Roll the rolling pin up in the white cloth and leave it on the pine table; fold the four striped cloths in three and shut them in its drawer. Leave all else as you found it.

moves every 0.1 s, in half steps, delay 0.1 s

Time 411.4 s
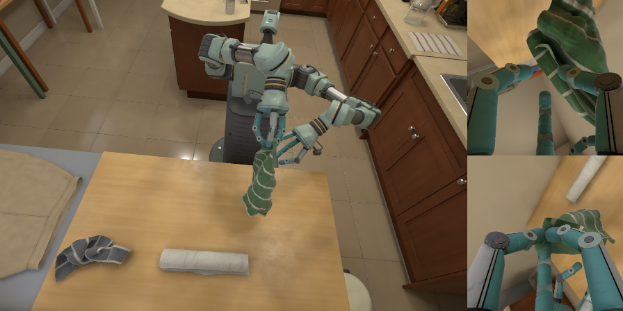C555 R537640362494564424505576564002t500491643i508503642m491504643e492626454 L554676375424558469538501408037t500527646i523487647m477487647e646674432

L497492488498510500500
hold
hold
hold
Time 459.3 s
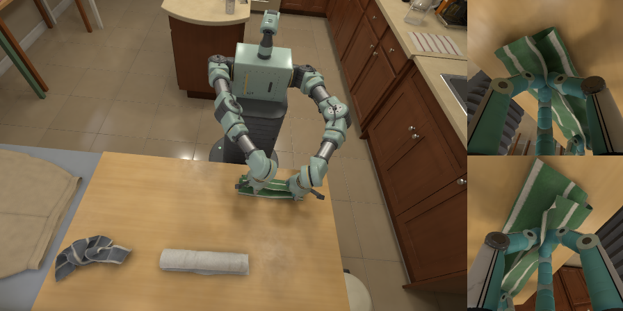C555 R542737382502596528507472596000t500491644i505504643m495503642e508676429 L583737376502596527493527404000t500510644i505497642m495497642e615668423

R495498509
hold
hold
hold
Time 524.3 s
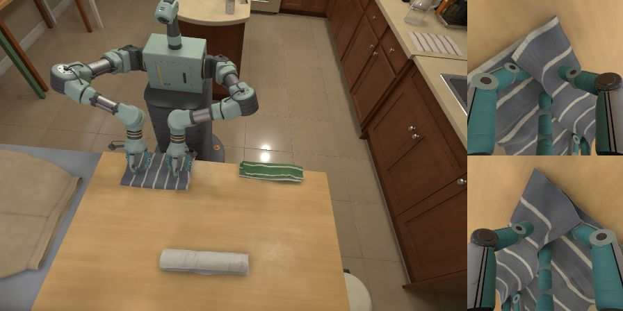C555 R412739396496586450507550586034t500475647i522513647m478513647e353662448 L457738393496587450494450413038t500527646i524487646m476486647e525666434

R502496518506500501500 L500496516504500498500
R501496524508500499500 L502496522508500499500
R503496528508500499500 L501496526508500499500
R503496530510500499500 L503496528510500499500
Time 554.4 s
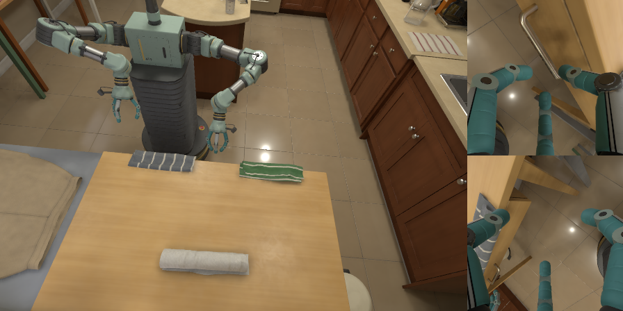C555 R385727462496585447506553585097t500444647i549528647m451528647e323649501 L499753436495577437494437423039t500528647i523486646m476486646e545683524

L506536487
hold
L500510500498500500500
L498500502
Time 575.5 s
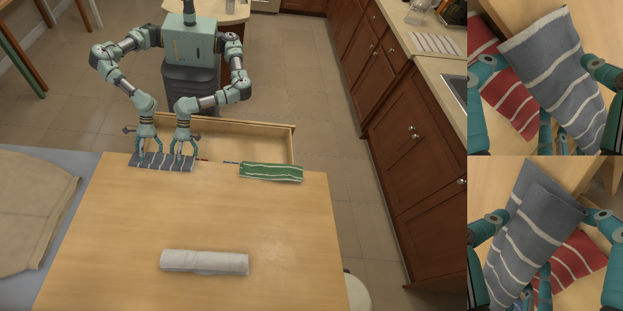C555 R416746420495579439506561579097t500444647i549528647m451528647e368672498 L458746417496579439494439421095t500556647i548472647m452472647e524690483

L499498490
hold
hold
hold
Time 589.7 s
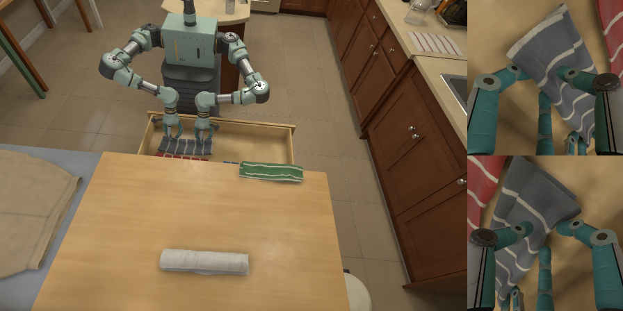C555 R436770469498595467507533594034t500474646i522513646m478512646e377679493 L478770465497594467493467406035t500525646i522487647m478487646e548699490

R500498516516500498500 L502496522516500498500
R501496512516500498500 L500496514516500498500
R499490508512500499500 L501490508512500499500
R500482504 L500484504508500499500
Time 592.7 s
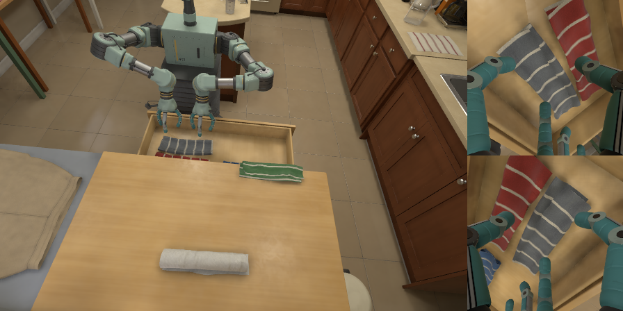C555 R436740462498592461507539592087t500448647i544526647m456525647e374658500 L477740459497592461493461408086t500552647i544474647m456475647e548680491

R494458443473500503500 L494456443473500503500t500501500m498499500
R495470451478500502500 L495468451478500502500
R495482469 L495480469
hold
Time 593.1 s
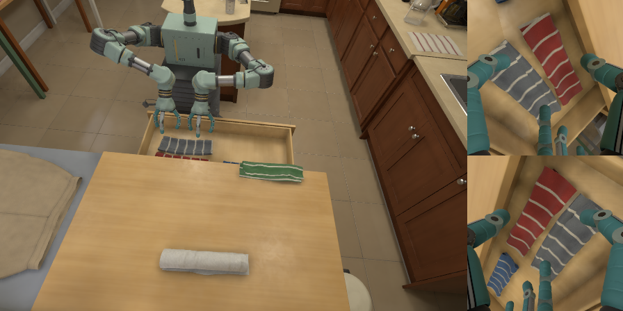C555 R435733453496586449506552585095t500444647i548528646m452528646e375655501 L477733450496586448494448415095t500556647i548472647m452472647e548677491

R498494496496500500500 L498494496
hold
hold
hold
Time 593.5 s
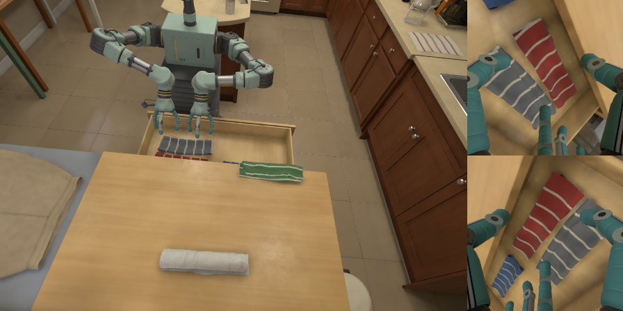C555 R435732450496584446506555584095t500444647i548528646m452528646e375655501 L476732447496584446493446416095t500556647i548472647m452472647e548677491

B500502500
B500508500
B500517500
B500527500
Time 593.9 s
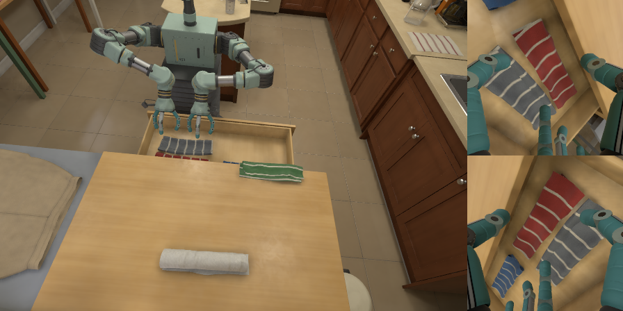C555 R435732450497584445506555584095t500444647i548528646m452528646e376655501 L477732447496584446493446416095t500556647i548472647m452472647e549677491

B500536500
B500544500
B500551500
B500558500
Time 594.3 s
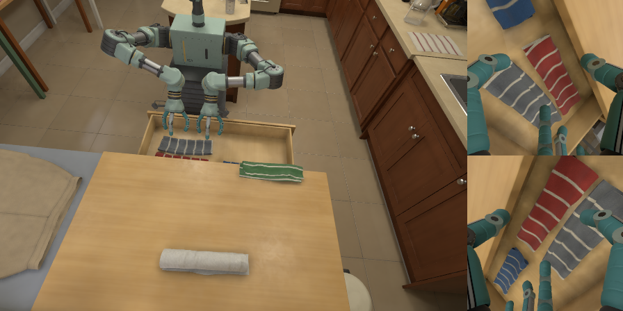C555 R449732449497584446506555584095t500444647i548528646m452528646e389655500 L490732446496584446493446416095t500556647i548472647m452472647e562677490

B500563500
B500568500
L504498502 B500571500
B500573499
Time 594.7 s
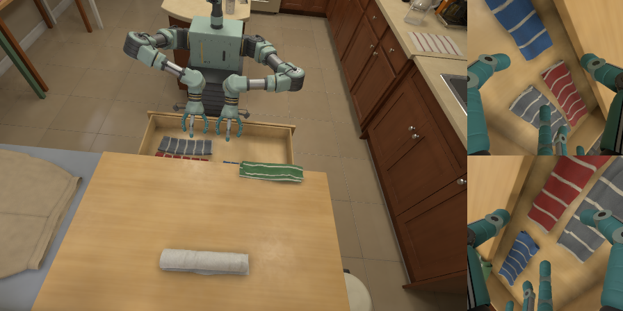C555 R477732447497584446506555584095t500444647i548528646m452528646e421655498 L519732444496584446493446416095t500556647i548472647m452472647e594677487

B500574499
B500574500
B500572500
B500569500
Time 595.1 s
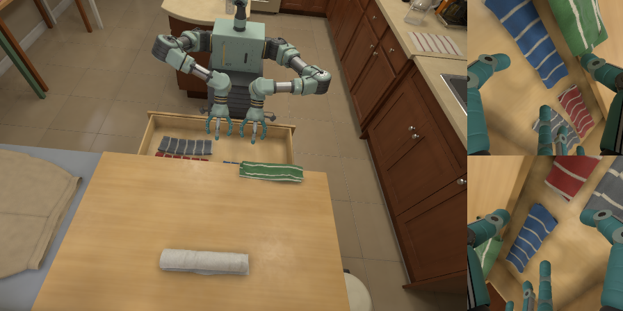C555 R503732445496584446507555584095t500444647i548528646m452528646e443655496 L545732442496584446493446416095t500556647i548472647m452472647e616677486

B500565500
B500560500
B501553500
B501546500
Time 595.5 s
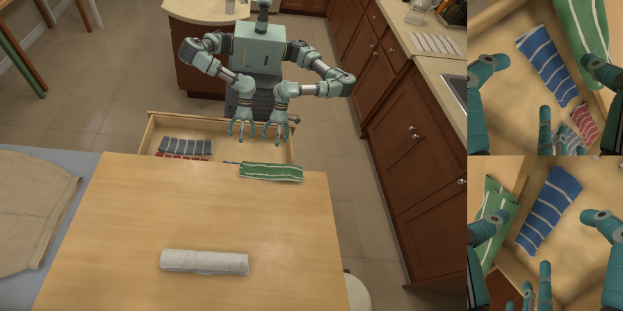C555 R533732443496584446506555584095t500444647i548528646m452528646e475655494 L574732440496584446493446416095t500556647i548472647m452472647e648677483

B500539500
B500530500
B500521500
B500511500
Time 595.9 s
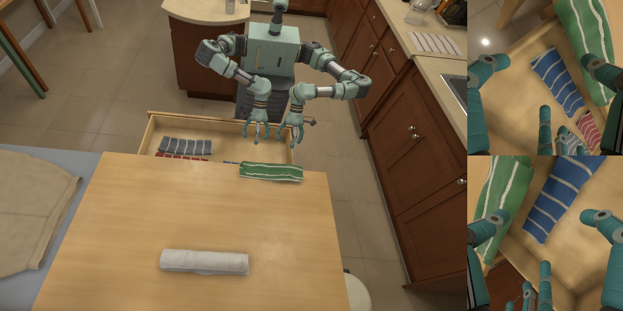C555 R547732442496584446506555584095t500444647i548528646m452528646e487655493 L589732439496584446493446416095t500556647i548472647m452472647e661677482

hold
hold
hold
hold
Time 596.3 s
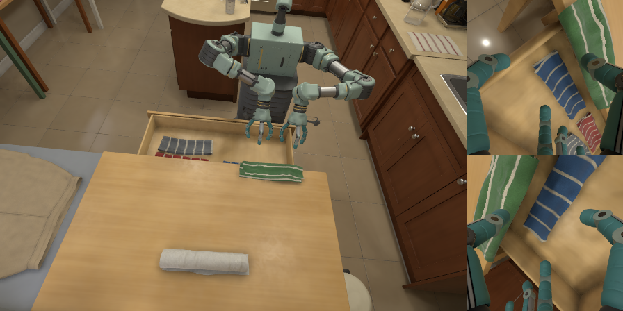C555 R548732442496584446507555584095t500444647i548528646m452528646e488655493 L590732439496584446493446416095t500556647i548472647m452472647e661677482

hold
hold
hold
hold
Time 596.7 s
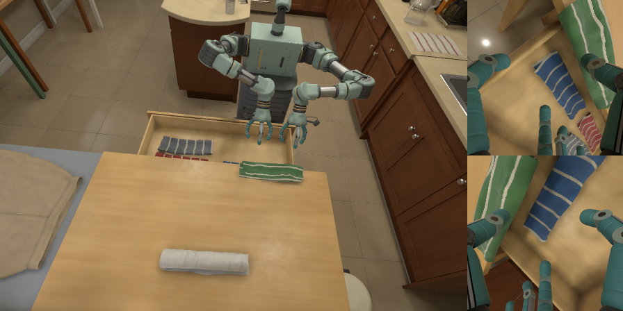C555 R549732442496584446507555584095t500444647i548528646m452528646e489655493 L591732439496584446493446416095t500556647i548472647m452472647e662677482

R495506491 L495506491
R493516477498500500500 L495514477498500500500
R489528458496500500500 L491528459496500500500
R486538446494500501500 L488538446494500501500
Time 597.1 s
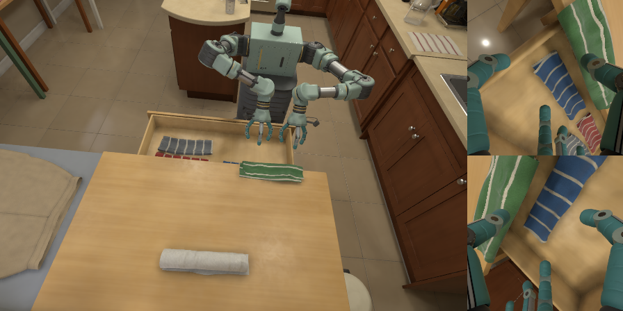C555 R548733441496584445507555583095t500444647i548528646m452528646e489656492 L590733438496584446493445416095t500556647i548472647m452472647e661678482

R485542440494500501500 L485544440494500501500
R485542438494500501500 L485542438492500501500
R487536440492500501500 L487536440
R488530442492500501500 L488530444492500499500
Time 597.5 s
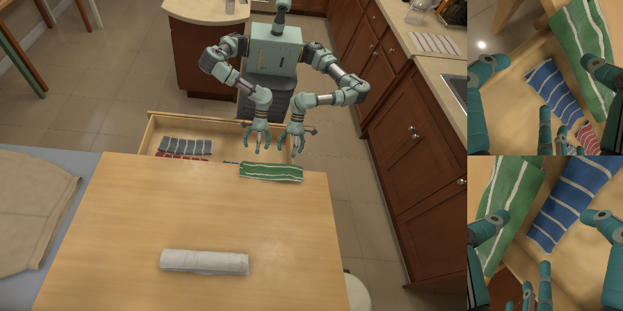C555 R546740430496582443506557582095t500444647i548528646m452528646e489664489 L588740427496582443494443418095t500556647i548472647m452472647e657685479

R490522449 L492522449
R491516451494500499500 L493518451494500501500
R493512453496500500500 L495512453
R495510455 L495510455496500502500
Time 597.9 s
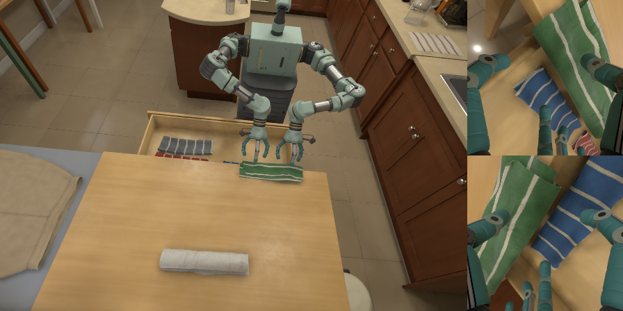C555 R545744423496580441506559580095t500444647i548528646m452528646e490668488 L587744420496581441493441420095t500556647i548472647m452472647e655688478

R497508457 L497508459
R496506461498500500500 L496504461
R496504463e517516492 L496504465498500500500
R496502467496500500500 L496502467
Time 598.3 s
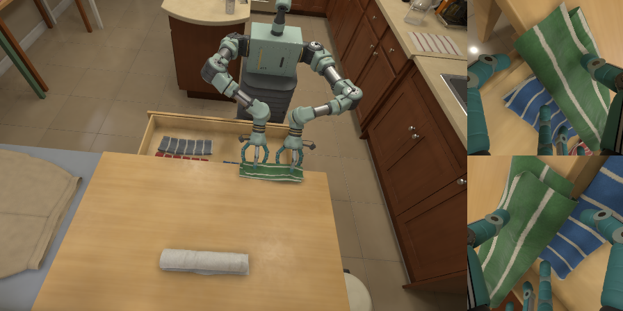C555 R544746415496580440506560579095t500444647i548528646m452528646e492672486 L586746412495580440494439421095t500556647i548472647m452472647e652691477

R497500473 L497500473498500500500
R498500480 L498498482
L499498490
hold
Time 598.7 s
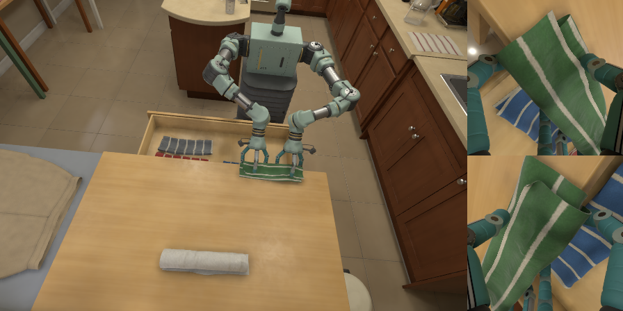C555 R544747410496579439506561579095t500444647i548528646m452528646e494673485 L586746407495579439494439421095t500556647i548472647m452472647e650692477

hold
R500496502
L500496502
hold
R500492504496500502500 L500492504494500499500
R499482506488500503500 L499482506488500501500
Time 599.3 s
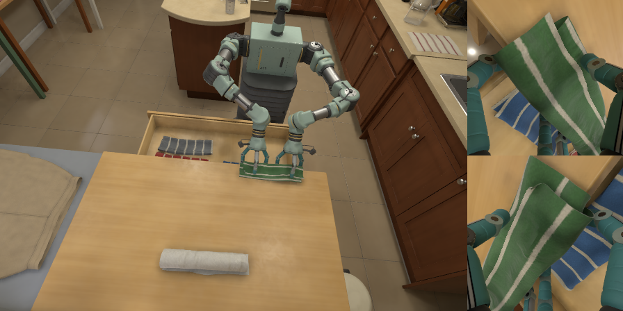C555 R544747409496579439506562579095t500444647i548528646m452528646e494673485 L586747407495579439494439421095t500556647i548472647m452472647e650692477

R499478508486500502500t500503500i497498500m503498500 L499476508486500500500t500497500i497502500m503502500
R499476508t500508500i491495500m509495500 L501476506t500490499i489506499m511507499
R499482506496500500500t500502500i498499500m502499500 L501482506t500499500i499500500m501501500
R500488504t500510499i488493499m512493499 L502488504t500490499i489507499m512507499
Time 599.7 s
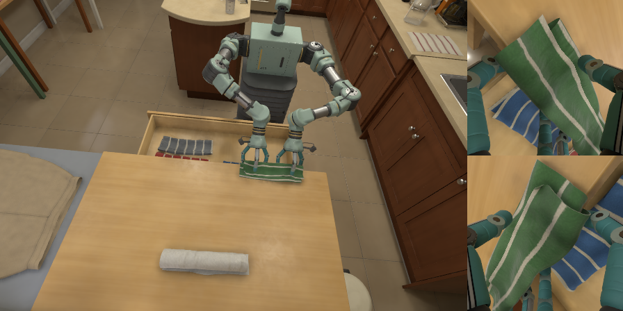C555 R544744410495575434505566575085t500449647i543525646m456525646e493671486 L586744407495575434494434425083t500550646i543475647m457475646e651691477

R500492504502500498500t500503500i499499500m502499500 L500492504502500500500t500483498i481511496m519511497
R500492504t500507499i491495499m509495499 L500492504t500480497i477514495m523513495
R499492506502500500500t500513498i484491497m516490497 L500490504502500500500t500502501i503500501m497499501
R500492504504500500500t500501500i501500500m499500500 L500490500502500500500i512496502m488495502
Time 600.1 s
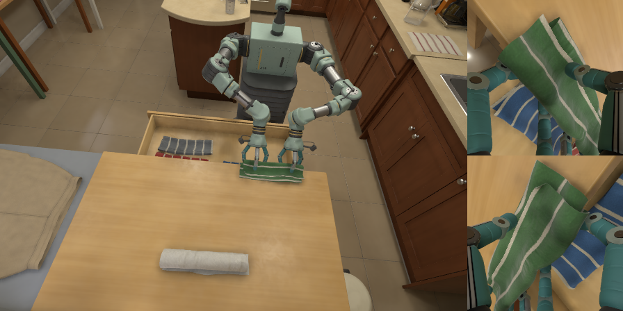C555 R544743410495575434506566575071t500455646i537521646m463522646e493671486 L586743408495576435494435424049t500534644i527482644m473483644e651690477

R500492504t500500501i500500501m500499501 L500490500t500508502i514496503m486494503
R500492502i508504502m493503502 L500494502504500500500i507498501m495498501
R501492506504500500500t500502501i501500501m498500501 L499492506t500497500i495503500m505503500
Rm500499500 L499492506504500500500t500488498i482509496m517510496
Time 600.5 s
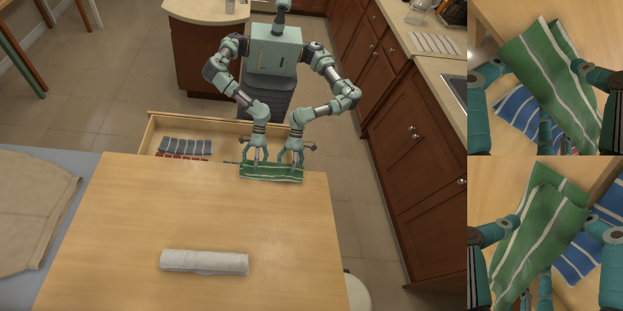C555 R544742411495576436506564576068t500457647i536521647m464521647e493670486 L586742408495577436494436424073t500543647i540478647m461478647e651690477

R501492506504500498500t500501500m501499500 L499492506t500495500i495502500m505503500
R500494504504500498500t500507499i490494498m511494498 L500492504504500498500t500497500i496502500m504502500
R500494504504500498500t500504500i497499500m503499500 L500492504504500498500t500492499i491506498m509505498
R500492504504500500500t500505500i496498500m504498500 Lt500484496i481511493m519511493
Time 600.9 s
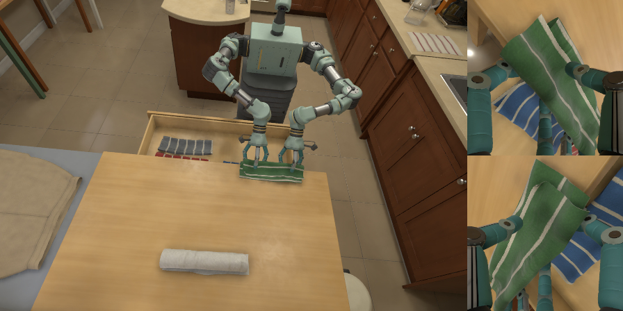C555 R544741411496578438506562578055t500464646i530517646m470517646e493669486 L586741408495578438494438422052t500535646i530483646m471483646e651688477

R499492506504500500500t500507498i492496498m508496498 L499492506504500500500t500481494i478513491m522512491
R499492506504500500500t500503500i497499500m502499500 L499492506504500500500t500483494i480512491m519511491
R499494506504500498500t500504500i496498500m503498500 L499492506504500500500t500507504i510494506m489494506
R500494504t500500501i500500501 L502494504504500498500
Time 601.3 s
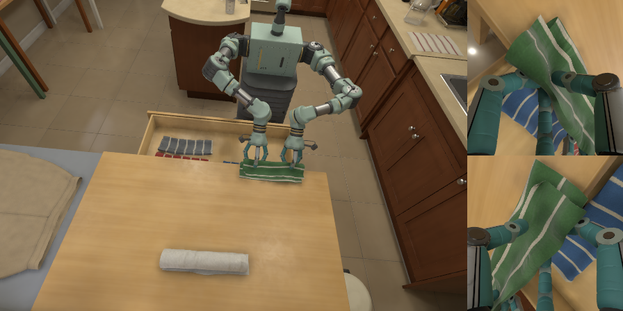C555 R544740412495579439506561579047t500468646i527516646m473516646e493668487 L586740409495580440494439421009t500517641i509495639m491495639e651688477

Rt500508498i490494497m510494497 L500496504t500510506i514492508m486492508
R500494504502500500500t500502500i498499500m502499500 Lt500502501
R500496504504500500500t500504501i497498501m502499501 L500496504502500500500t500497499i498502499m502501499
R500494504t500502501i499499502m501500502 L500494504504500500500t500490496i488507495m512507495
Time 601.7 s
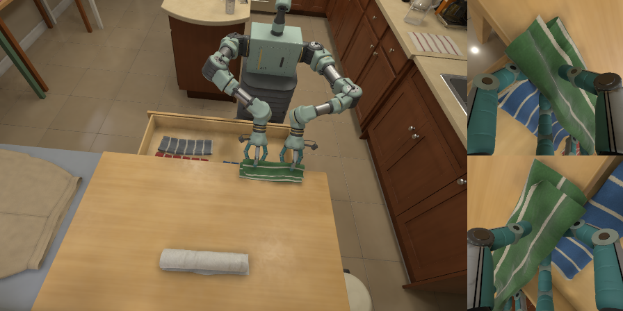C555 R544740412496580441506559580038t500472646i523513646m477513646e493668487 L586740409496580441494440420037t500526646i523487647m477487646e651687477

Rt500504501m502499501 Lt500495500i496502500m504502500
R500496504502500500500t500505500i496498500m504498500
R500496504502500500500t500505500i495497500m504497500 L500496502502500500500t500500502i500500502m500500502
R500496504504500500500t500505500m504497500 L500496502502500500500t500501500i500500501m499500500
